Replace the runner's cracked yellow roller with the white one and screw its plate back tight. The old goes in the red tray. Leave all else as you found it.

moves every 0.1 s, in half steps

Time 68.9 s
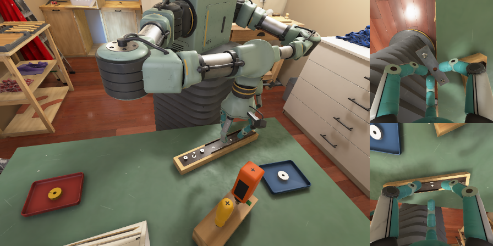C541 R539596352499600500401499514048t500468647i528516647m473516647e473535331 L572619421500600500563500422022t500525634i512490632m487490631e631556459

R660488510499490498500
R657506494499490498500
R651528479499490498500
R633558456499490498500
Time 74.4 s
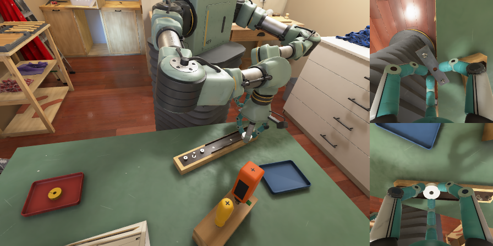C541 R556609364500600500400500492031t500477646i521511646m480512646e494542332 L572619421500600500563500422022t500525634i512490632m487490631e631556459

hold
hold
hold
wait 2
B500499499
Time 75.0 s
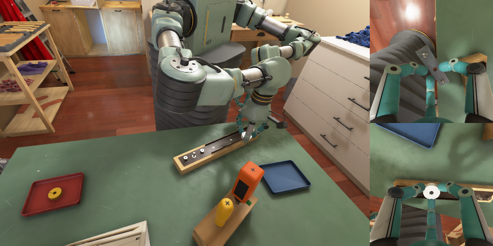C541 R556609364500600500400500492031t500477646i521511646m480512646e494542332 L572619421500600500563500422022t500525634i512490632m487490631e631556459

B499499498
B499498498
B499498498
B499498498
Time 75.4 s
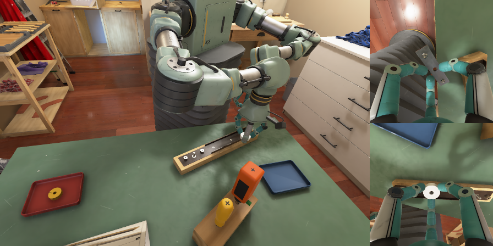C541 R555609363500600500400500493031t500477646i521511646m480512646e493542331 L571619420500600500562500422022t500525634i512490632m487490631e630556458

B498498498
Ri486493494m512492495 B498497497
B499496497
B499496496
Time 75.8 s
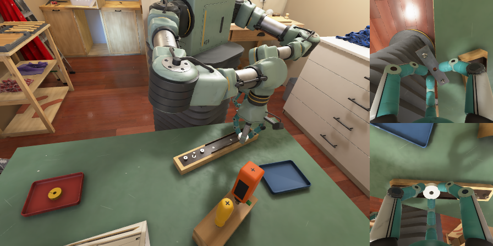C541 R553609362500600500400500493031t500477646i520512646m480511646e491542331 L569619419500600500561500421022t500525634i512490632m487490631e629556457

B498496496
B498497496
B498496496
B498496496
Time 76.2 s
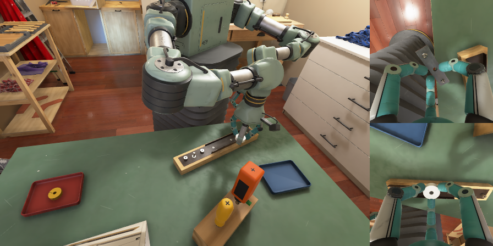C541 R550609361500600500400500495031t500477646i520512646m480511646e488542331 L567619418500600500560500420022t500525634i512490632m487490631e627556455

B497495495
B497495495
B497495495
B498495495
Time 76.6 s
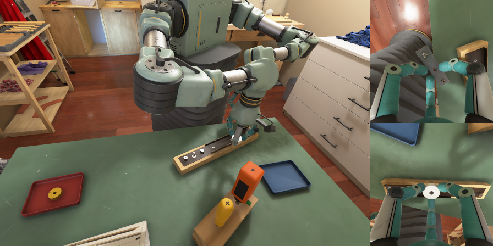C541 R546609360500600500400500496031t500477646i520512646m480511646e484542330 L564619416500600500559500420022t500525634i512490632m487490631e624556452

B498495495
B497495495
B497495495
B497495494
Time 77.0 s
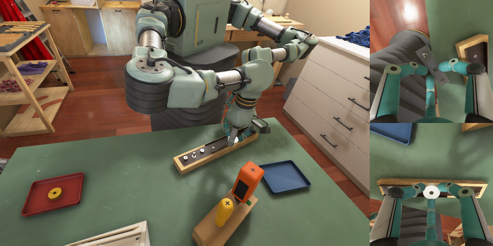C541 R542609358500600500400500497031t500477646i520512646m480511646e479542330 L561619415500600500558500419022t500525634i512490632m487490631e622556450

B497495494
B497495495
B498495495
B498495495
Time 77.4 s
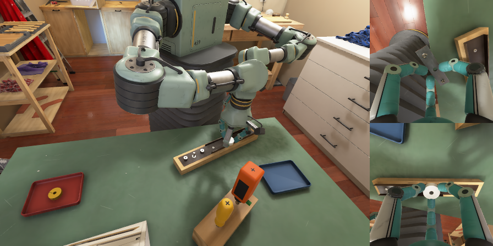C541 R538609357500600500400500499031t500477646i520512646m480511646e475542329 L558619413500600500557500418022t500525634i512490632m487490631e620556447

B497495495
B497495495
B497495495
B498496495
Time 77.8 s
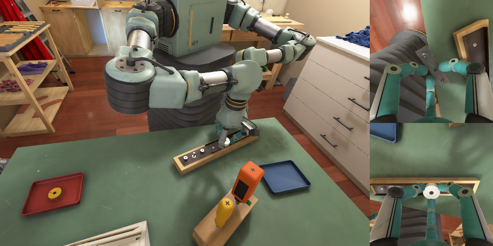C541 R535609356500600500400500500031t500477646i520512646m480511646e471542329 L555619412500600500556500417022t500525634i512490632m487490631e617556445

B498496496
B498496496
B498496496
Ri487493495m513492494 B498496496
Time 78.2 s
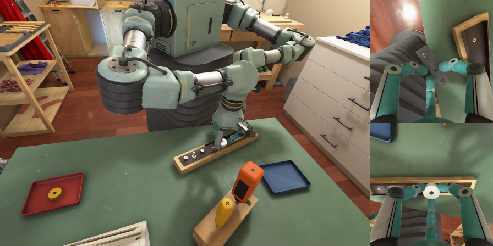C541 R532609355500600500400500502031t500477646i520512646m480511646e468542329 L553620410500600500555500416022t500525634i512490632m487490631e615556443

B498497496
B498497497
B499497497
B499497498
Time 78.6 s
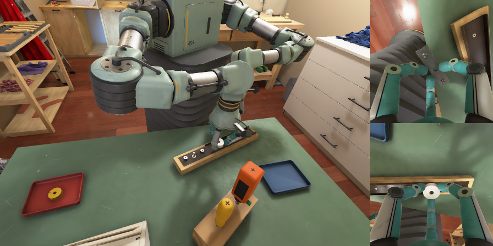C541 R529609354500600500400500502031t500477646i520512646m480511646e465542329 L551619409500600500554500416022t500525634i512490632m487490631e613556441

B499498498
B499499498
B499499498
hold
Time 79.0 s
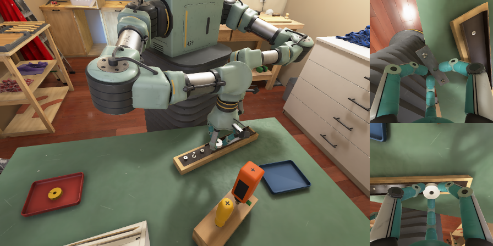C541 R528609354500600500400500503031t500477646i520512646m480511646e463542329 L550619409500600500554500416022t500525634i512490632m487490631e613556441

B499499499
hold
hold
hold
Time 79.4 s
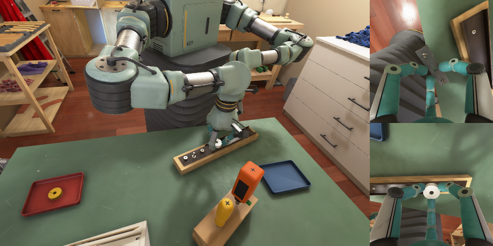C541 R528609354500600500400500503031t500477646i520512646m480511646e463542329 L550619409500600500553500415022t500525634i512490632m487490631e612556440

B500499499
B499498498
Ri487492494m513493494 B499497497
B498496497
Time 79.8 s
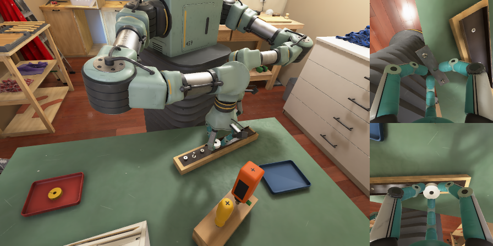C541 R526609353500600500400500504031t500477646i521512646m480512646e461542329 L549619408500600500553500415022t500525634i512490632m487490631e611556440

B498496496
B498496496
B498496495
B497495495
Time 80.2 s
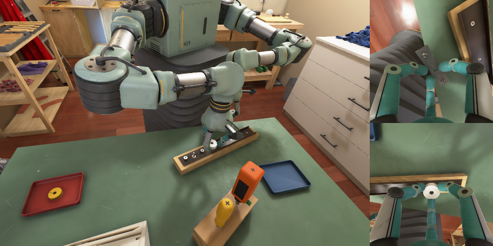C541 R523609353500600500400500505030t500477646i521511646m480512646e458542329 L546620407500600500552500415022t500525634i512490632m487490631e609556438

B497495495
B498495495
B498495495
B497495495
